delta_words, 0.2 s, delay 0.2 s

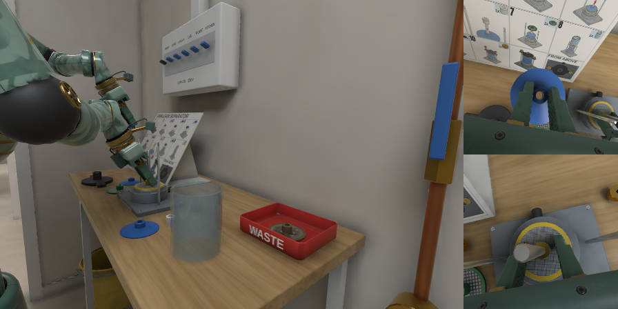R -231 175 661, 41 85 34, 63 0 -78, 38. L -349 17 835, 41 85 33, 63 -1 -78, 21. Base. Camera 240, 0 14 99, 100 -3 0

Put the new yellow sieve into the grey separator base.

R left 1 up 36 away 1 tipaway 0 L right 0 tipaway 0 close 21 B500500500
